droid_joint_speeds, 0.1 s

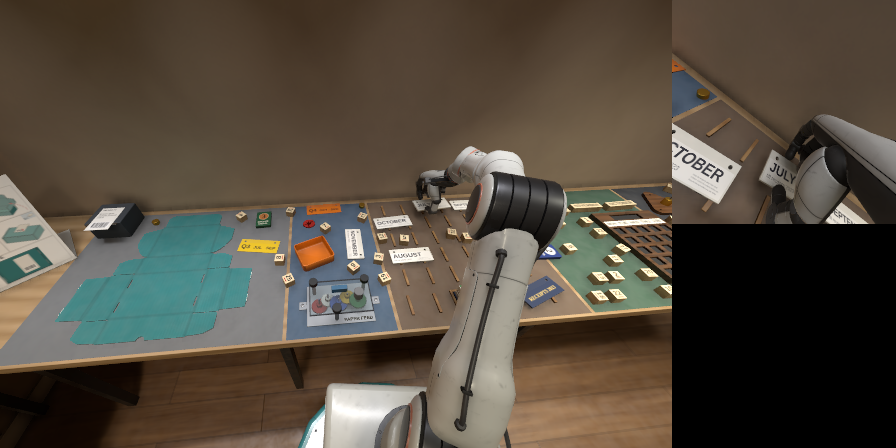R joints 19 39 76 20 41 -60, 797 -162 800, 0 0 -100, 98 18 0, 29, tips 23 31 158, 23 101 157, 9 63 95, -14 59 85, -31 57 76. Torso joints 362. Base. Camera 25 158 1433, 72 2 -70, 3 -100 0

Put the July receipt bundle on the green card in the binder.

[0.01, -0.17, -0.24, -0.36, 0.44, 0.18, 0.90, 0.000, 0.000, 0.000, 0.009, -0.017, -0.001, 0.000, -0.004, -0.010, 0.000, 0.000, 0.000, 0.000, 0.000, 0.000, -0.001, 0.000, 0.000, 0.00]
